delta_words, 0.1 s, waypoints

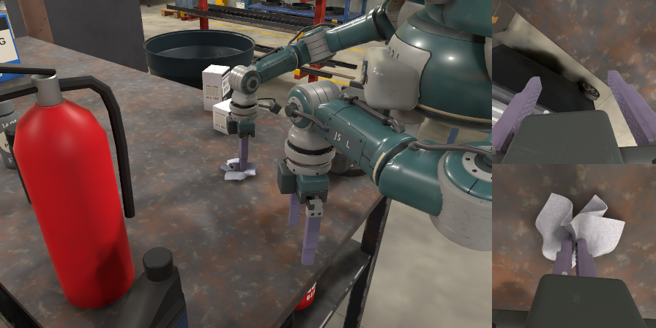R -5 537 867, -1 100 0, -21 0 98, 4. L 90 429 471, 0 100 0, -13 0 99, 80. Camera 1440, 0 53 85, 100 -1 0

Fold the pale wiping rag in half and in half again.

R down 3 tipright 1 open 40 L up 1
